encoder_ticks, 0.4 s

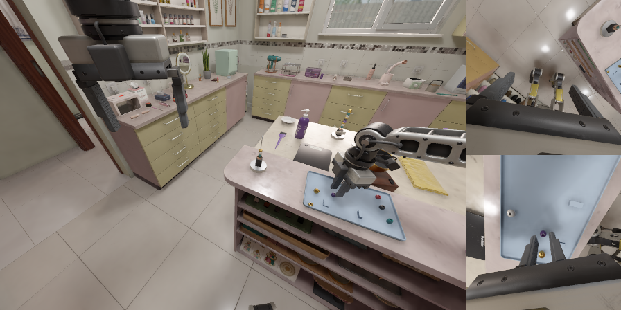R joints 101 72 -119 100 -90 71 -57, 412 -393 775, 0 0 -100, -99 10 0, 23. L joints 128 32 -98 98 -57 98 -114, 389 110 1065, 0 0 -100, 0 -100 0, 110. Torso joints 310. Base. Camera 125 -9 1194, 77 -8 -64, -11 -99 0
3195,2865,699,3185,1025,2859,1400,23,3501,2413,938,3165,1403,3164,756,110,310,0,0,2048

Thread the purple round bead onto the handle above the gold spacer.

3173,2858,694,3176,1018,2834,1402,23,3501,2413,938,3165,1403,3164,756,110,310,0,0,2048
